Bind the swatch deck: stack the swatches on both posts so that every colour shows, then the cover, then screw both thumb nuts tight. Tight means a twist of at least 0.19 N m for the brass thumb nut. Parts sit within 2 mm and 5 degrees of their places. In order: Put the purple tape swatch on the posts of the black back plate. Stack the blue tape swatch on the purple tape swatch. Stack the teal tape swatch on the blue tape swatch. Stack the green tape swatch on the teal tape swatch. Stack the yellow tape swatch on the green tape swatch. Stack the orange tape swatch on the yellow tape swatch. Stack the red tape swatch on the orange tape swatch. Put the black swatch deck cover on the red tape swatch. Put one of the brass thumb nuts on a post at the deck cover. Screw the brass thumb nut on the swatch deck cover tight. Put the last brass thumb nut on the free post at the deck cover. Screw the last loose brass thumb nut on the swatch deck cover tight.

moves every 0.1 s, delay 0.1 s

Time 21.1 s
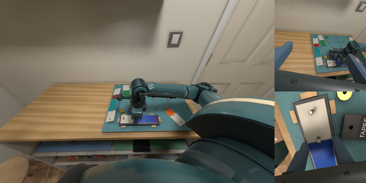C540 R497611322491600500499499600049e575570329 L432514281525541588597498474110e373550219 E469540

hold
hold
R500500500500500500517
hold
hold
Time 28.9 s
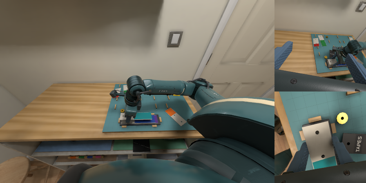C540 R487605322480598506499494600047e570567332 L432514281525541588597498474110e373549220 E469540

R500509500498500500500
R500511499496500500500
R500500500500500500500
R500500500500500500500
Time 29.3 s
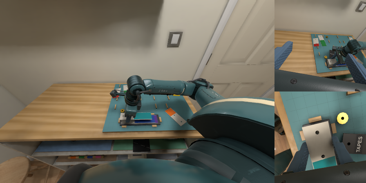C540 R487605323480598504499495600047e571567332 L432514281525541588597498474110e373549220 E469540

R499501500
hold
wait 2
R500501499
R500500499501501501500
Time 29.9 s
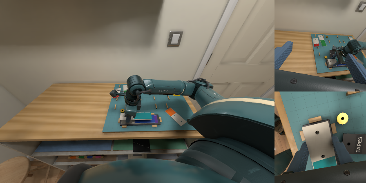C540 R487605322480598505499495600047e571567332 L432514281525541588597498474110e373549220 E469540

hold
R500503499
R500505499
R500507499499500500500
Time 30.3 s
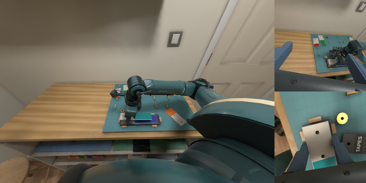C540 R487605322479598506500494600047e571567332 L432514281525541588597498474110e373549220 E469540

R500510499497500501500
R500512499496500501500
R500500499499500500500
hold
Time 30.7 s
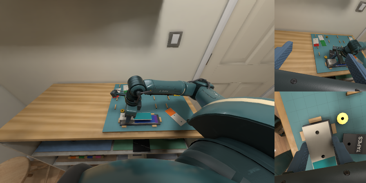C540 R487605323478597505500495600047e571567332 L432514281525541588597498474110e373549220 E469540

hold
hold
hold
hold
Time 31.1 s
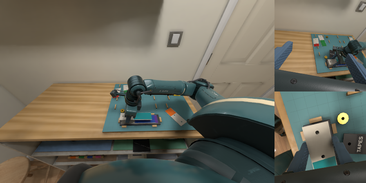C540 R487605322479598505500495600047e571567331 L432514281525541588597498474110e373549220 E469540

hold
R500500501501500501500
R500501502502500501500
R500503501
R500506500
